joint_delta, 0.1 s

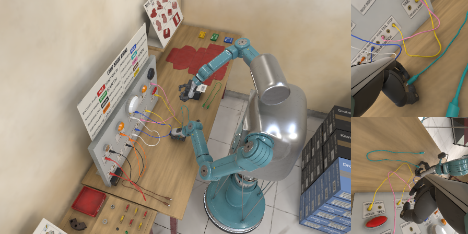R joints 95 60 -104 117 62 -35 -84, 539 -199 206, 92 7 -39, -32 69 -64, 13, tips 17 27 107, 17 66 108, 7 44 74. L joints 36 6 -61 86 -3 -78 62, 478 -5 -5, 1 0 -100, -100 -1 -1, 11, tips 18 -28 106, 18 -66 107, 7 -43 74. Torso joints 353. Base. Camera 200 877 1329, 20 -61 -77, -95 -32 0

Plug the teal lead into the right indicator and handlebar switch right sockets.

R500500500500501500499500t500500500i499500500m500500500 L499500499498501500500494t500495501i500504501m500500500 B500500500
